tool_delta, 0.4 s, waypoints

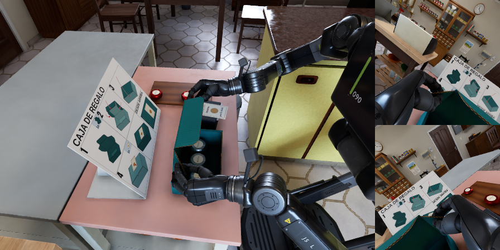R 7 503 605, -70 32 -63, -67 -1 74, 0, tips 14 43 124, 24 55 125, 6 57 125, -10 41 57, -22 41 52. L -26 504 340, -53 32 79, 83 1 56, 0, tips 14 -41 123, 24 -54 125, 6 -55 125, -10 -41 58, -21 -40 53. Base. Camera 687, -1 71 70, 100 2 0

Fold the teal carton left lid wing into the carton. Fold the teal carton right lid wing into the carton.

R493464505472514509500t503514495i499493498m500490496r500502499l500501499 L493535506528513491501t502491497i498507497m500507497r499499499l500499499 B500500500
